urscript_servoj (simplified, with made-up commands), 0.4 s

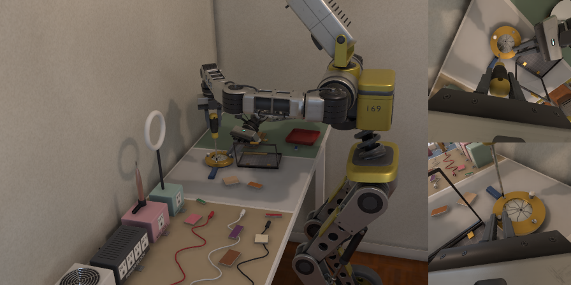R joints 23 32 -40 97 -105 43 -43, 476 -42 39, 37 79 -50, 91 -42 1, 13. L joints 93 9 -89 66 -88 92 -9, 519 15 191, 0 0 -100, -91 -41 0, 33. Torso joints 366. Base. Camera -142 1696 949, 33 -84 -42, -94 -33 -8
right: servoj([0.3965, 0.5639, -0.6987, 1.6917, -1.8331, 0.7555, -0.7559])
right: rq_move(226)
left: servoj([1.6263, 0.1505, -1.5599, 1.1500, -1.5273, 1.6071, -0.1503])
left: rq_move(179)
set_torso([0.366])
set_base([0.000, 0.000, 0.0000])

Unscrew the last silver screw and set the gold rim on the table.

right: servoj([0.3980, 0.5610, -0.7068, 1.6794, -1.8435, 0.7634, -0.7498])
right: rq_move(255)
left: servoj([1.6201, 0.1422, -1.5481, 1.1295, -1.5359, 1.6162, -1.0637])
left: rq_move(255)
set_base([0.000, 0.000, 0.0003])
